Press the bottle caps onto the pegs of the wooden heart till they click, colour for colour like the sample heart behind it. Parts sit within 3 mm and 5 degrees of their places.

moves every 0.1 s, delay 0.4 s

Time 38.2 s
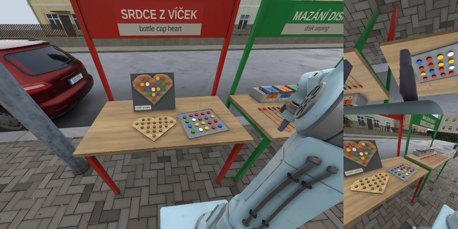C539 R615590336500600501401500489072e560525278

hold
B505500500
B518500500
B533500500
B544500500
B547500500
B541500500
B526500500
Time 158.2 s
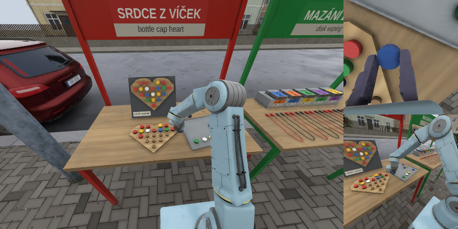C539 R513651391522594526577499436030e539548330

R447501497
R448502498
R451502498
R457503498501500500500
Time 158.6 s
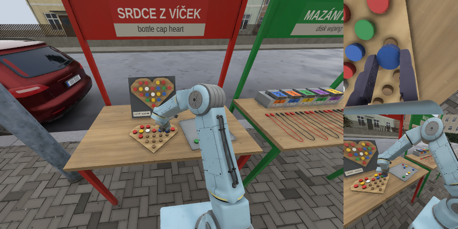C539 R490650390522594526577499437030e526552332

R467506498
R477509499
R488507500
R495503500
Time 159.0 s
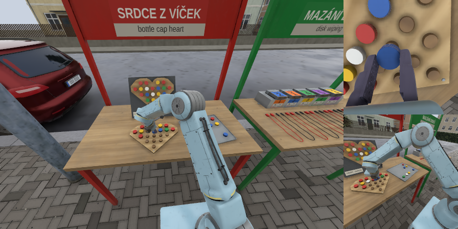C539 R468651389522594526577499436030e512559334

R499500500
hold
hold
R500508500
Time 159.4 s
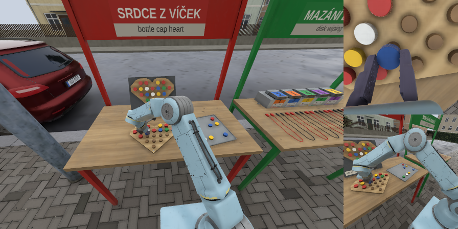C539 R457654388522594526577500436030e504564335

R500515500
R500516500
R501512499
R501511500e501507505
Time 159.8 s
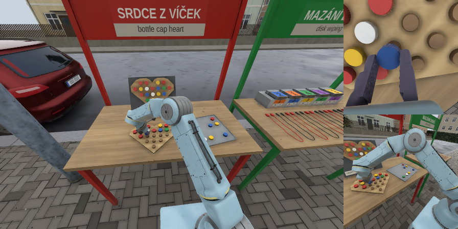C539 R457654388522594526577500436030e504564335

R500512500
R500512500
R500514500
R500515500
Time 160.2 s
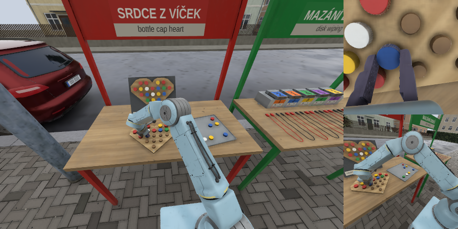C539 R457660388522594527577500436030e503567337

R500514500
R500508500
R500502500
R500501500
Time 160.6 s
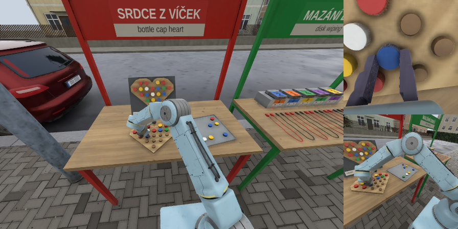C538 R457662389522594528577501436030e502568338

hold
hold
R500501500499500500511
hold
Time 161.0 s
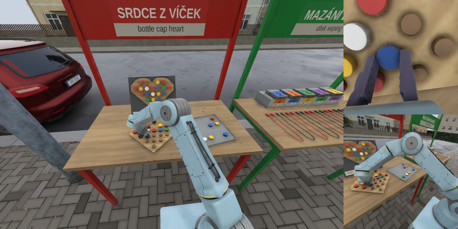C539 R457661388522594527577500436030e503568337

hold
hold
R500496500
R501488499
R507481498
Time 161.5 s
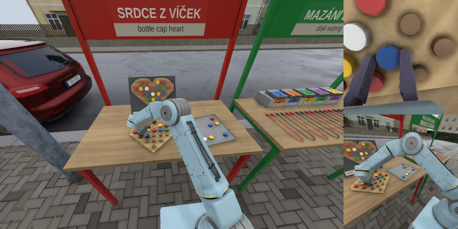C539 R457661388522594527577500436041e503568337

R515480498
R527482498
R539487498500501500500
R549491497
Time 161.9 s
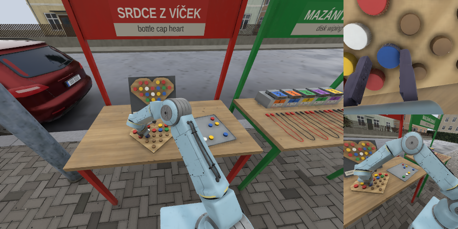C539 R457659388522594526577500436042e504567337

R551495497500502500500
R550497496e532483494
R551499496499501500500
R551499497499501500500
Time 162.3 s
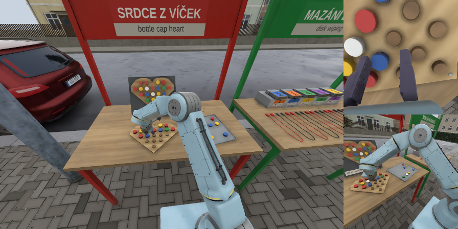C539 R468652387522594527577500436042e512558333

R550499497500502499500
R550499496
R550500496500501500500
R551500496
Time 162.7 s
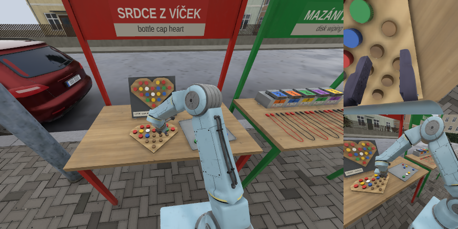C539 R491650386522594526576500435042e526550330

R551500497499501500500
R551501497499502500500
R551501496500502500500
R551501496
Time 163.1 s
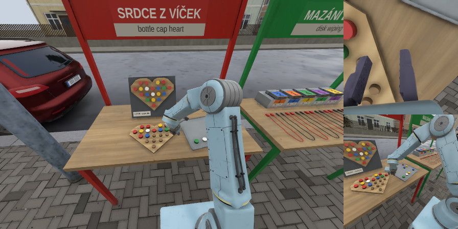C539 R513650384523594526574500433042e537545326

R551501496500501500500
R548504497
R541506497500501500500e522502498
R530509498500501500500
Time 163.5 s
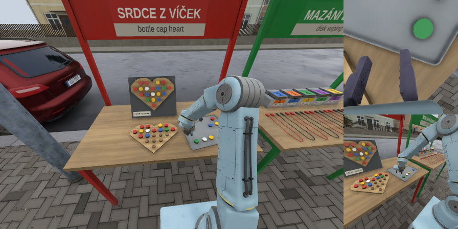C539 R535650383524594525573500432042e547541322

R519511499
R509510499
hold
R501501500
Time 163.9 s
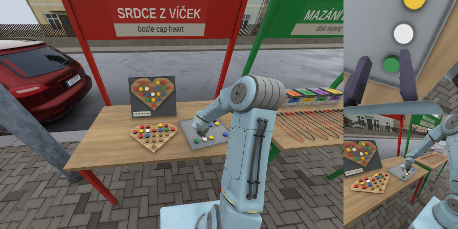C539 R555652382524594525572500431042e557541319

hold
hold
R500508500
R501516500
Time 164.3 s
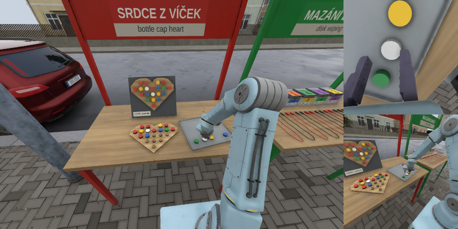C539 R561656381524594525572500430042e560542321

R501517500
R500513500
R499509500
R498505502
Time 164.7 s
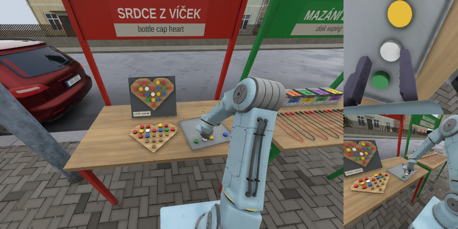C539 R561658382524594525572500430042e560543322

hold
R500501500
hold
R500500500
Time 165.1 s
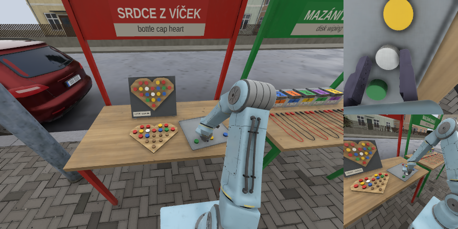C539 R561663382524594525572500430042e558546326

R500500500500500500460
R500500500
hold
hold
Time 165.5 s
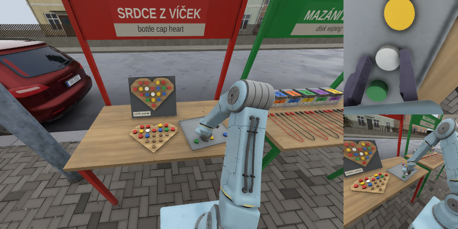C539 R561664382524594525572500430042e558546326

hold
hold
R500499500
R500492500
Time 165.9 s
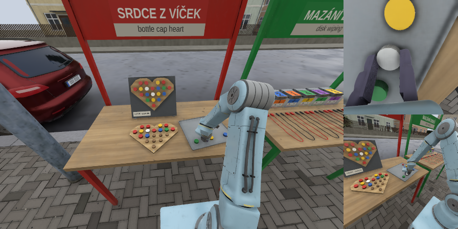C539 R561664382524594525572500430031e558546326

R498484500
R491479501
R482479502
R469481504500499500500
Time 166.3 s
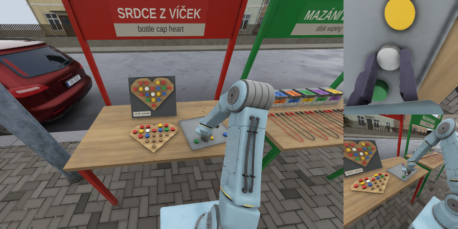C539 R561663382524594525572500430030e558546326

R458486504
R452491505500499500500
R450494505500499500500
R450497505500498500500
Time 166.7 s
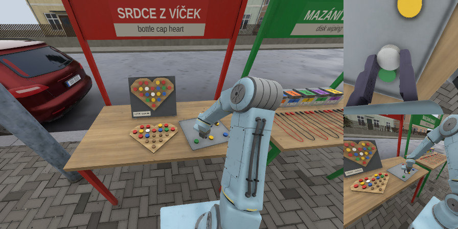C539 R555654382524594525572500430030e557542321

R450498505
R449499505500498500500
R450500505
R449500505500499500500
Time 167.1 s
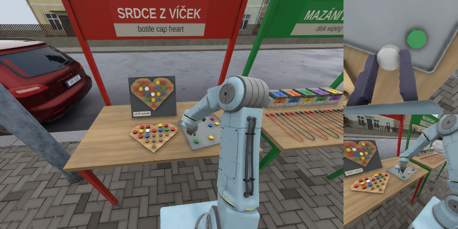C539 R534650384523594525573500432030e549542322

R449501505500499500500
R450500505500498500500e476513512
R449500505e475515511
R449501505501499500500e473516510
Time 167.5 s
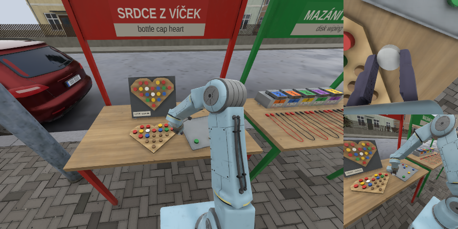C539 R512650386523594525575500433030e538545326

R450502505501498500500
R457503504
R464504504500499500500
R474506503
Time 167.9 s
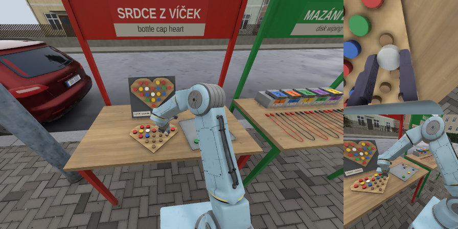C539 R490650388522594526576500435030e527550331

R483508502
R492506500
R498502500
hold
